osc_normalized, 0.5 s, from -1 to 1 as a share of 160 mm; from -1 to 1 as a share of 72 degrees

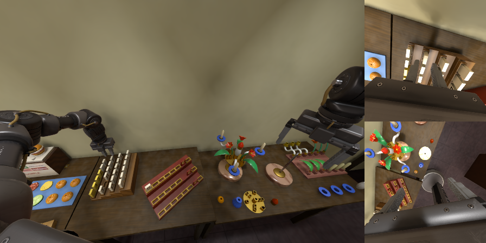R 450 -290 467, 0 0 -100, -59 -80 0, 110. L 496 581 130, 0 0 -100, 36 -93 0, 31. Camera 134 20 774, 76 17 -62, 22 -97 0

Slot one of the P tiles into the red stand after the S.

[0.000, 0.000, 0.000, 0.000, 0.000, 0.000, -1.00, -0.004, -0.008, -0.138, 0.000, 0.000, 0.000, 0.43]
